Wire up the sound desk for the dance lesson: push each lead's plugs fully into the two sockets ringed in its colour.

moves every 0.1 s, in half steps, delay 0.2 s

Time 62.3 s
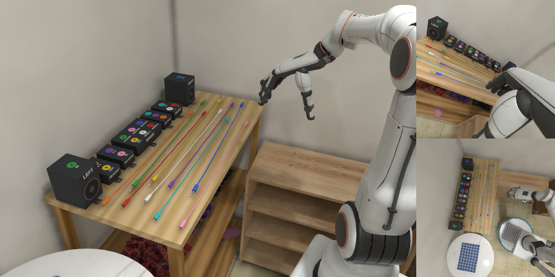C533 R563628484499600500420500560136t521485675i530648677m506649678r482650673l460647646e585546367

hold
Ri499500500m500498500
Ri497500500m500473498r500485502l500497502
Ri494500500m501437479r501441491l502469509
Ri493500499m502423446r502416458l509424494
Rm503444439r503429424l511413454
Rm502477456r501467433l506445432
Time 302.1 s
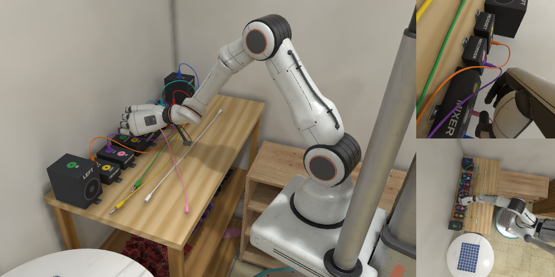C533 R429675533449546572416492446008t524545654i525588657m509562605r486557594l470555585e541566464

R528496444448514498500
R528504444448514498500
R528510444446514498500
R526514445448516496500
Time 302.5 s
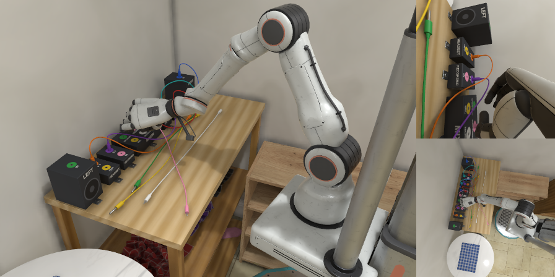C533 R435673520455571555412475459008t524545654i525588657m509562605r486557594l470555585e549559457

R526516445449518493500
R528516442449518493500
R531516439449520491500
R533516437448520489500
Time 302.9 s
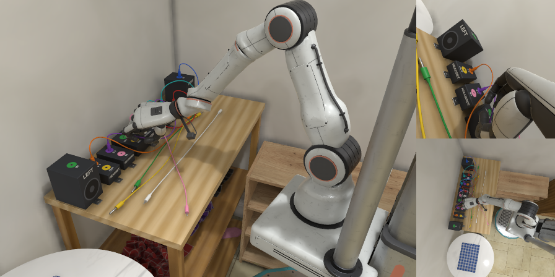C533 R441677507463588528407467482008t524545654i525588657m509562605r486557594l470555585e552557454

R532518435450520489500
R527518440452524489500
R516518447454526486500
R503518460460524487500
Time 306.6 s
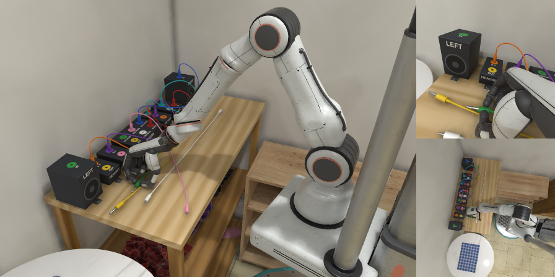C533 R442697471480591464411499546002t525546654i526577657m509562605r486557594l470555585e542561452

Rt500507499i501496497m500500497r500501497l500501497
Rt500508499i501495497m500500496r500501496
Ri501494497m500500496r500501496l501501497
Rt500508498m500500496l501501497
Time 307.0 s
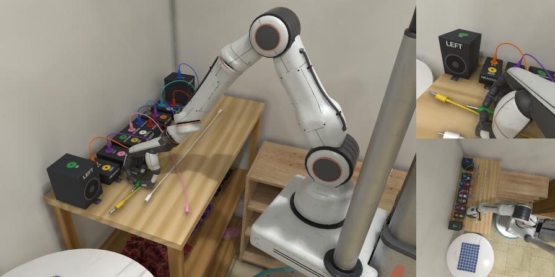C533 R442697471480591464411499546000t525547654i527575657m509562603r486557591l470556582e542561452

R501498498t500509497i501493496r500501497
R504480499500498502500i501492496m500500498l500500498
R508460498502496501500t500510496m500500498
R527444500510486506500i502491495m500500498r500500498l500500499
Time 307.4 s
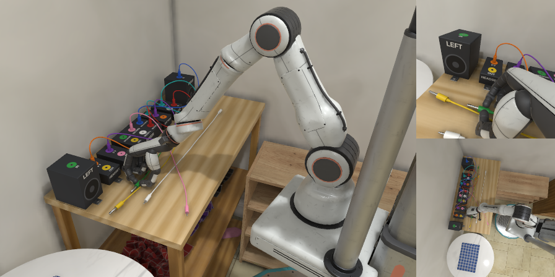C533 R442697471480591464411499546000t525548655i526575657m509562599r486558588l470557580e543560451

R549440499519476510500t501511496i502490495m500500497l500501498
R561444504528470516500t501511495i502489494m500500497r499501497
R560448509537464518500t501512495m500500497l501501498
R538458522541462519500
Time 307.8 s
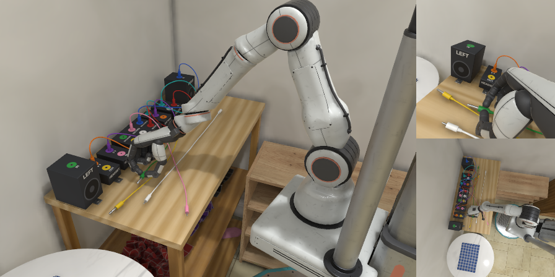C533 R449685471478593471407489534000t525548655i527575657m509562596r486558586l469557578e552555448

R513464536543464517500t501513494i503488493
R478470554545466516500t501514494i503487493
R451472571547468516500i502487492
R441476573547470516500t501515493i500486491
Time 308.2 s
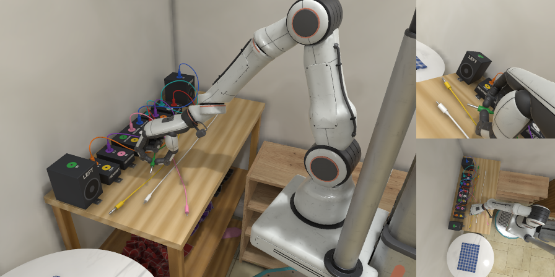C533 R453676480468595498405468497000t525548655i529575658m509562594r485559584l470558576e561551445

R445476570547472516500
R453476564549472517500t502516492i503484490m500501499r500501499l500500499
R457476561551472517500
R457478561552474519500
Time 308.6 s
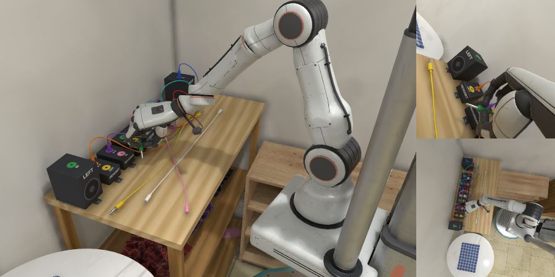C533 R441671495457588519412465468000t524549655i530575658m509562594r485559584l470558576e556554450

R455480564550476519500t503517492i501483489m500500499r500500498l501500499
R455484564549476517500t503518491i502482488r500500498
R457486561551476515500
R461492554547480516500t504519490i502481487m500500499r500501499l500501499
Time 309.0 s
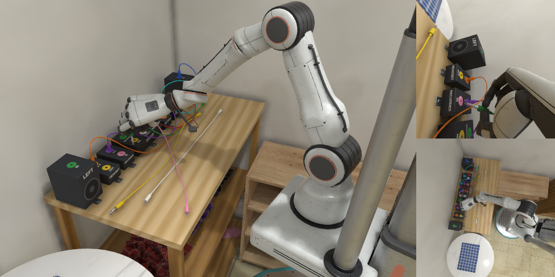C533 R430666510441570540426472439000t524549655i528575658m509563592r486560582l469558575e551558456

R468496547542482515500
R474502539538486512500t504520490m500500498r500501499
R479506534533488511500t503521489i504480487r500501499l501500499
R485516524525492509500
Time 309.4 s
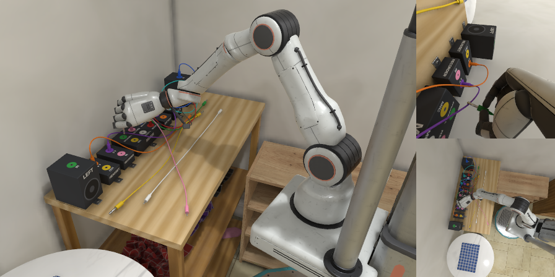C533 R421663522428548550438489422000t525549655i526575658m509563591r486560581l469559574e545564464

R492524516515496505500
R497518507509498502500t502520490i504481487m500501499r499500498l500500499
Rt502516492i503485490m500501498r499501498l500501498
Rt501512495i502489493m500501497r499501497
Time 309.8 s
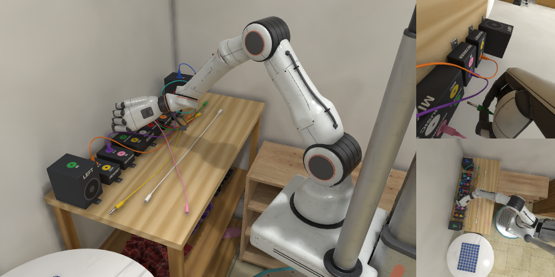C533 R417667527423536553443499418000t525549655i527575658m509563590r486561581l469559573e540570469

Rt501510496i502490494m500500499r500501499
R502498500
Rl500500501
hold
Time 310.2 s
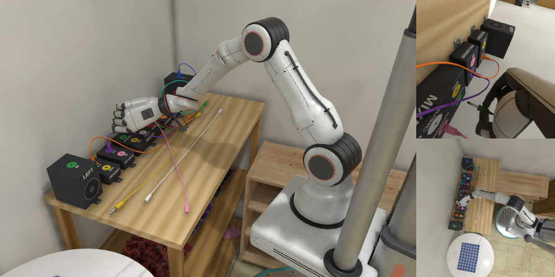C533 R417667527423536553443500418000t525548655i526575658m509564588r486562578l469560571e540570469

hold
hold
R502508501
R503518503
R503520503
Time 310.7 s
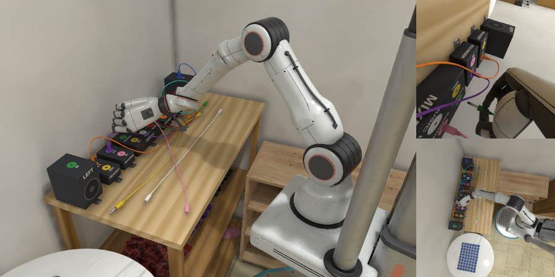C533 R417667527423536553443500418000t525548655i526575658m509564588r486562579l468560572e540570469

R502512501
R504508499t500512495i502489494m500500501l501499500
R504508499
R502506500
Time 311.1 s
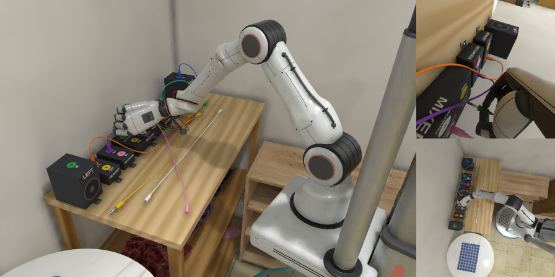C533 R417671528423536553443500418000t525548655i526575658m509564588r486562579l468560572e539572471

R502506500
R502504500
hold
R502500500
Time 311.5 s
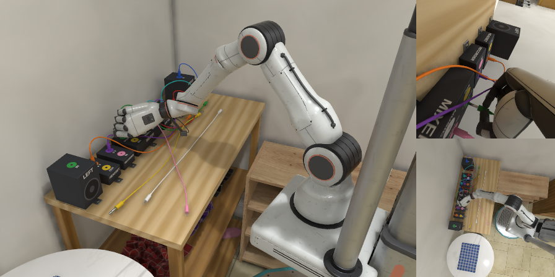C533 R417673527423536553443500418000t524549655i526576658m509564589r486562579l468559572e538573471

Rt502514494i503486492
Rt502513494i503487492
Rt501512495i502488493
Rt501514494i501486492
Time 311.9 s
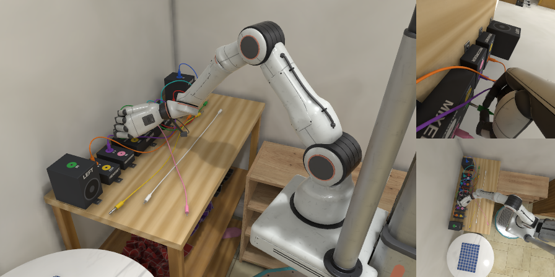C533 R418674527423536553443500418000t524549655i527576658m509564589r486562579l468559572e538574471

Rt501516492i502484490
Rt502512495i503488493m500500499
hold
Rt501513494i501486492
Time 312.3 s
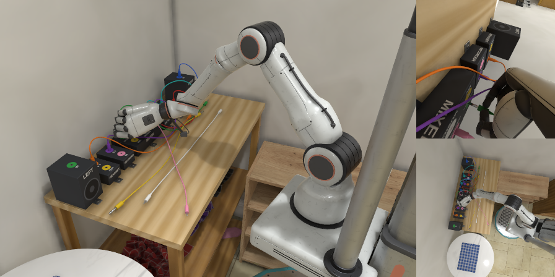C533 R418674527423536553443500418000t524549655i527576658m509564589r486562579l468559572e538574472

Rt501515493i501485491m500500501
hold
Rt501512495i502488493
hold
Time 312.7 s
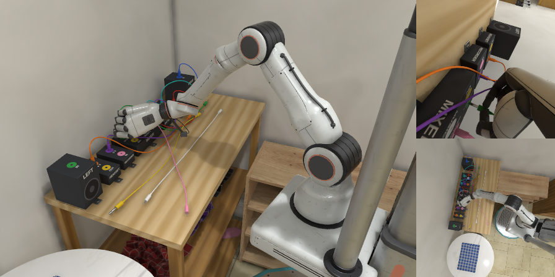C533 R418674527423536553443500418000t524549656i526576658m509564588r486562579l468559572e538574472

hold
R503500497t502513494i503486492
R505502497t502515493i503485491
R505504497i503484490
R504508499t501517492i502483489
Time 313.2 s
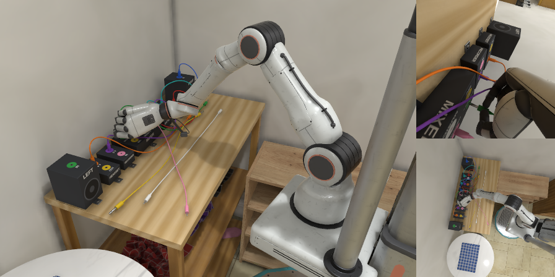C533 R418674527423536553443500418000t524549656i526576658m509564589r486562579l468559572e538573472

R504512501t502520490i501480487
R504512501t503523488i501477485
R504514499t505525486i504475482
R502516500t506528484i507473480
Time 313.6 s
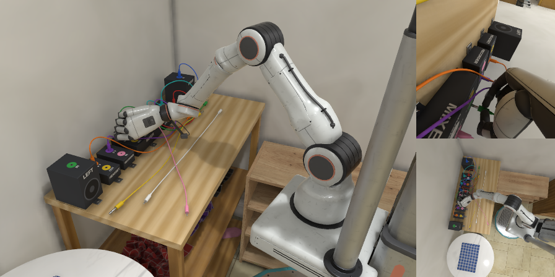C533 R418675527423536553443500418000t522549656i526576659m509564589r486562579l468559572e537574472

R502520500t506531482i507470477
R504522499
R502520500
R502522500
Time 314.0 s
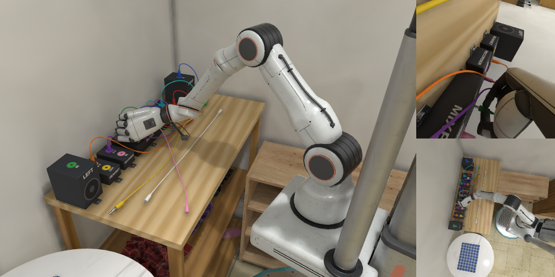C533 R418678527423536553443500418000t522550655i526576659m509564589r486562579l468559572e537575473

R502528500
R502530500
R502532500
R502528500
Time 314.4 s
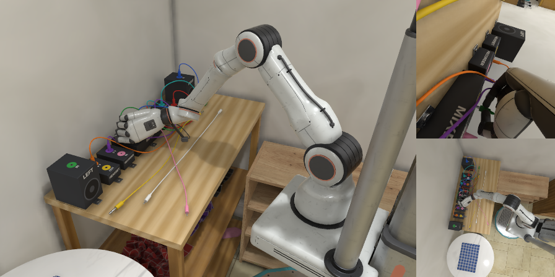C533 R418679527423535553443500418000t521550655i526576659m509564589r486562579l468559572e536576473

hold
hold
hold
R500510498
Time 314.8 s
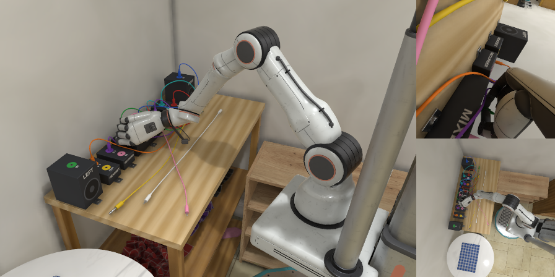C533 R418681527423535553443499418000t521550655i526576659m509564589r486562579l468559572e535578474

R500502498
R500498498
R500496498
hold
hold
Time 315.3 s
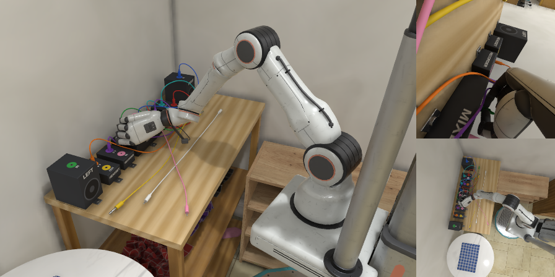C533 R418681527423536553443499418000t521550655i526576659m509564589r486562579l468559572e536577474

R502498500t506527485i506474480m500500501r500499501l501500501
Rt504516492i503488489m500500503r500497506l501500504
R502500500t503502498i500504496m500499508r500497511l501497509
R503498497t503497499i499511498m500498509r500498508l501497507
R518486488t503496500i499511499
R536470479496500499500t502495501i499510501m499500503r500500503l500500502
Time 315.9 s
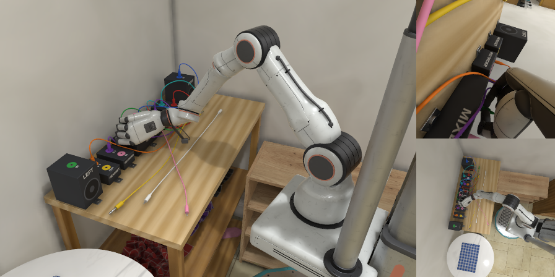C533 R418681527423536553443500418000t522550654i526578657m509563593r486559585l469558576e536577474

R560454476489500498500t500498500m499500503l501500502
R576444472481498496500t499500500m500500503r500500503l501500502
R590444463473498492500i500498500m500500503r500500503l501500502
R600450452468500487500i500497500m500500503r500499502l500500502
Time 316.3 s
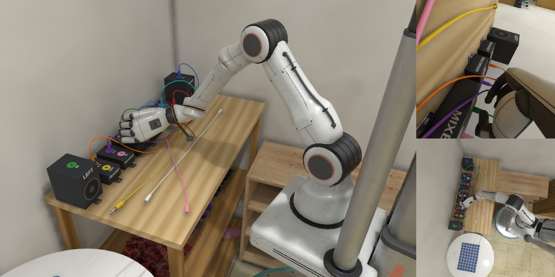C533 R428674523423539551443496418009t525546654i525590656m509562600r486558591l469556582e545567469

R598468436461504480500i500497500m500500503r500499502
R589488424455506476500m500500503l500499501
R566510415450510469500
R543528412447514465500
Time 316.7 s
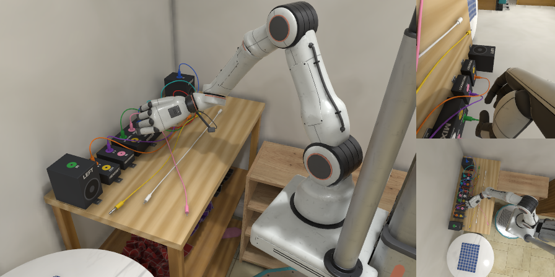C533 R446666513428555541442483420007t524547654i525588657m509562603r486557593l469556584e556558461

R536536409446516463500
R540534408448516463500
R546528407450518462500
R550528406452518462500
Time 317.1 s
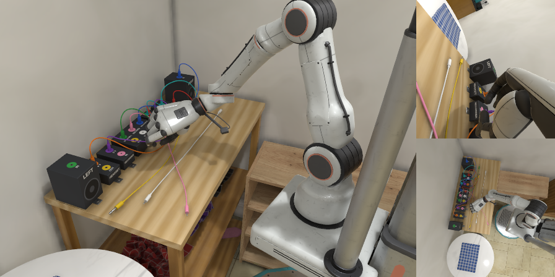C533 R459673493448583521429471436006t524547654i525587657m509562605r486557594l469555584e562553452

R550528404452520460500
R547530409454520460500
R544528414458520462500
R539526421463518465500
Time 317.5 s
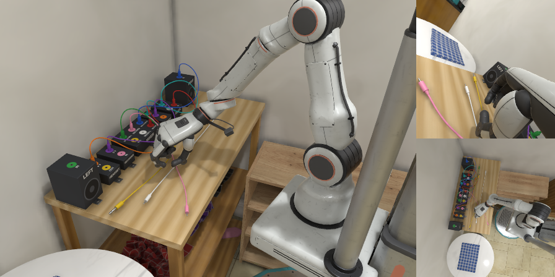C533 R470680471475597494413474458006t524547654i525587657m509562605r486557594l469555584e564551447

R535522430468516470500
R531518441473512473500
R526518453481510480500
R518518465487508487500
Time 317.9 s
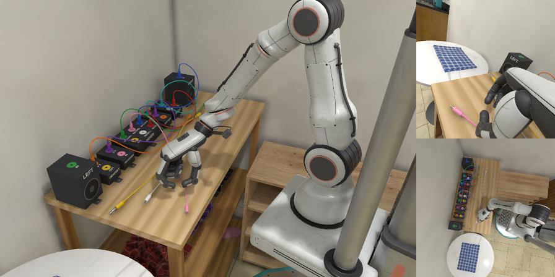C533 R481687451499594466403491477006t524547654i525587657m509562605r486557594l469555584e562551445

R512510481492504494500
hold
hold
hold
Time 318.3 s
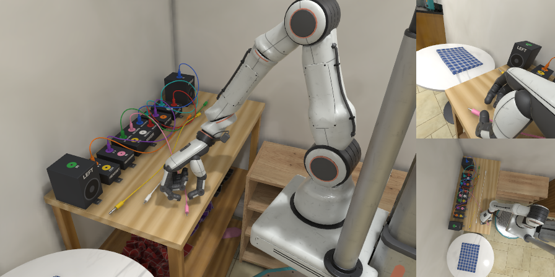C533 R485690444506591458402498482006t524547654i525587657m509562605r486557594l469555584e561551445

R500500500
R501502498500498500500
R505508485500494500500
R508514473500490500500
R508520480
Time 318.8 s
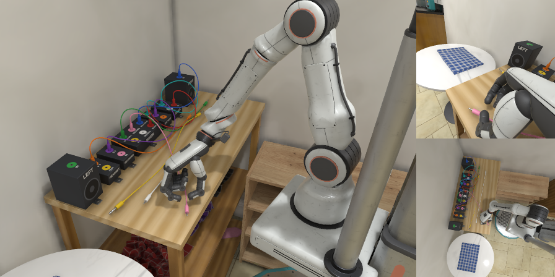C533 R485690444506591458402498481006t524547654i525587657m509562605r486557594l469555584e561551445

R504522493
R502520500
R502518501
R500514502
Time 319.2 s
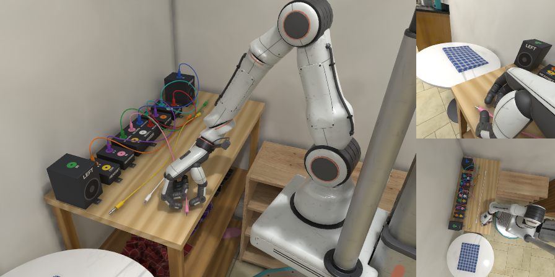C533 R486695440508591459403498477006t524547654i525587657m509562605r486557594l469555584e558553447

R502512500
R502506500
hold
Ri500498499r500500499
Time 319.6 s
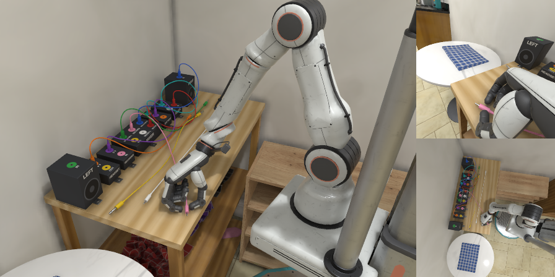C533 R486698440508591458403498477006t524547654i525587657m509562605r486557594l469555584e555554449

Rt500502499i500496498m500500497r500500497l501501498
Rt501504499i501494498m500499495r500500496l501501496
Rt500499501i500501501m500500501r500500501l501500501
Rl500500502
Rt499496502
R502502500l500500501
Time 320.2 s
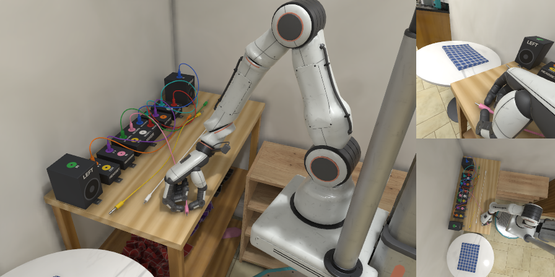C533 R486698441508591459403498477001t525550653i526583655m509561602r486557591l470556582e555554449

Rt499497502
R502504500
hold
Rt498497502
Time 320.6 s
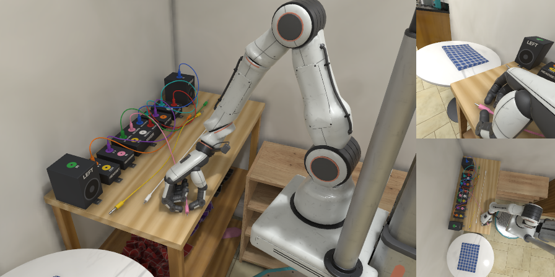C533 R486698441508591459403499477005t525548654i525586656m509562605r486557594l470555585e555554449

Rt498496502i499500500
hold
Rt499503501i500495500
R504502499t499504501
hold
Rt499503500i500495500
R500502500t499503500i501495500
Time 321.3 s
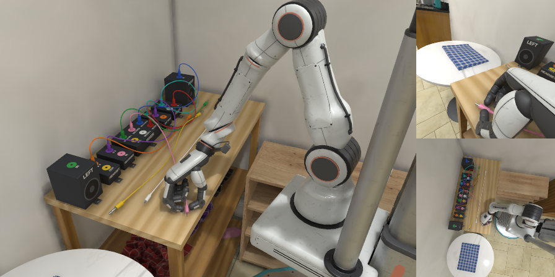C533 R486698441508591459403499477001t525550655i525583657m509562605r486557594l470555585e555554449

Ri501495500
Rt500502499i501497498r500500499
Rt501510495i502491494m500500496r500500496l500501497
Rt501517491i503484490m500499495l501500496
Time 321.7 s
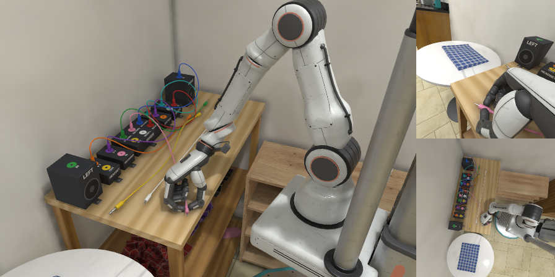C533 R486698441508591459403499477000t525551655i526579657m509562605r486557594l470555585e555554449

Rt502518491i503483490r500500496l501501496
Rt502518491i503483490m500500495r500500496l501501496
Rt502519491i503482490m500500495r500500496
Rr500501496l501501497
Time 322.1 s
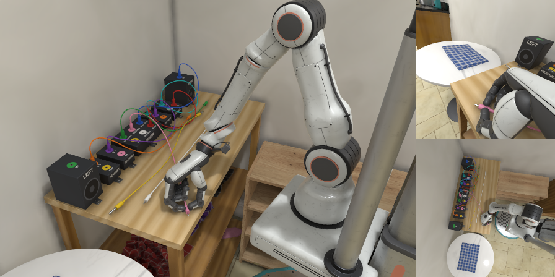C533 R486698441508591459403498477000t525553654i527578656m509561600r486557589l470556580e555554449

R500490500m500500496r500501496l500501497
R499470502500500502500m500500496r500501496l500501497
R487456513508496508500t502518491i503484491m500500496r499501496l500501497
R468454530519490518500t502513493i503488493m500500496r499501496l500501497
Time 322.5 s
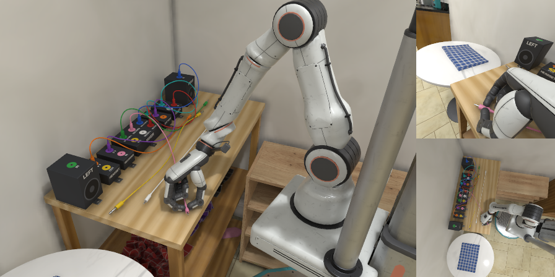C533 R485695441508591459403498478000t525553654i526578656m509561594r486558584l470558576e557553447

R449460547527486529500t502512494m500501497l500501497
R438470560533484535500t502510494i497490494m500502498r500502498
R433474565538484538500t502512493i499488493m500502499
R433476565540484538500t503514492i501486492m500502499r500502499
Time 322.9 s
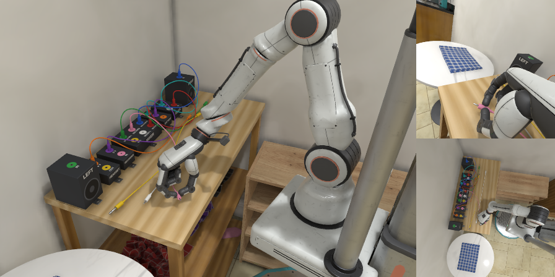C533 R476688449495596474406487469000t524553654i529578656m509562590r486559580l469559573e561551444

R433474567542482538500t503517491i502485491
R433474567543482535500t504519490i504483490
R433474565543484535500t504520490
R435474564545486535500
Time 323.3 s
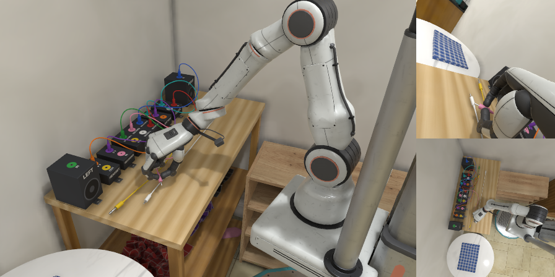C533 R460682465471596500417474451000t524553654i526578656m509564589r486560579l469559572e560552445

R435474564545486533500t504520489
R436476562546488530500
R436476562548490528500
R440476559546490528500
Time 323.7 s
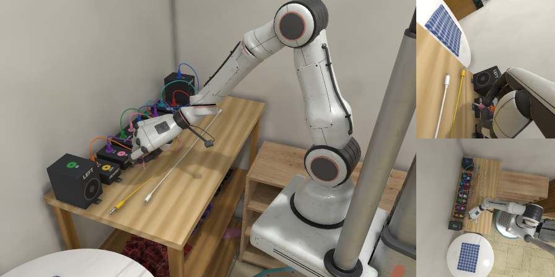C533 R444676480448581525430475433000t524553654i526578656m509564589r486561579l469559572e556554448

R445476556545490526500
R450476551543492525500
R457480543538494522500
R464488537533494517500
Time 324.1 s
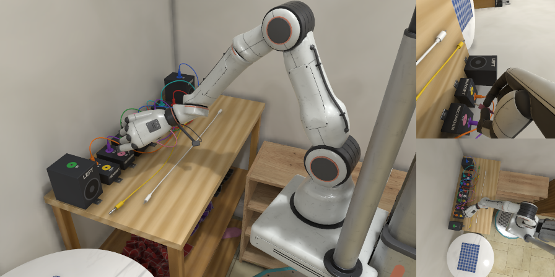C533 R428669495430555546440489421000t524553654i526578656m509564589r486561579l469559572e548558453

R472498529526496514500
R484512520517498510500
R494514510512500506500
R501508504505500503500t504516491i503486492r499501499
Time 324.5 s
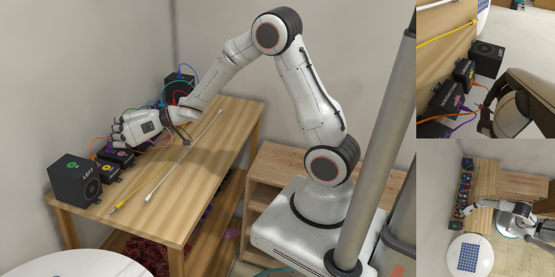C533 R421668501424539552443498418000t524553654i526578656m509564589r486561579l469559572e544561456

R502500500t503512494i502490495m500500499l500501499
Rt503509495i501493496
hold
Rm500500501l501499501
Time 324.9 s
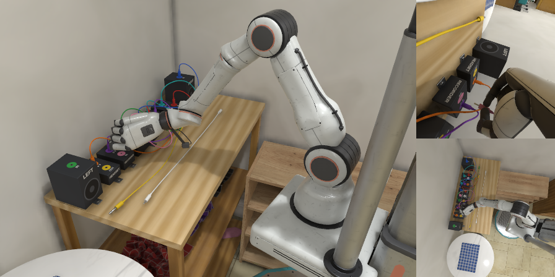C533 R421669502423535553443500418000t525553654i526578656m509564588r485561579l469560571e542563458

hold
hold
hold
hold
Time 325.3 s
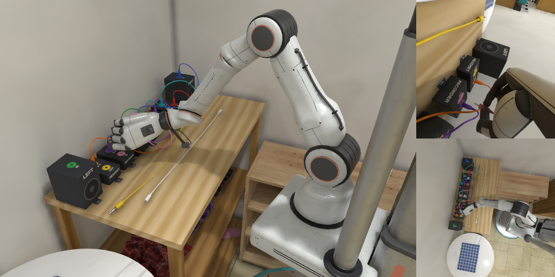C533 R421669502423536553443500418000t525553654i526578656m509564589r485561579l469560572e542563458

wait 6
R502510500
R504522499
R504528501
R506524501
R506520499
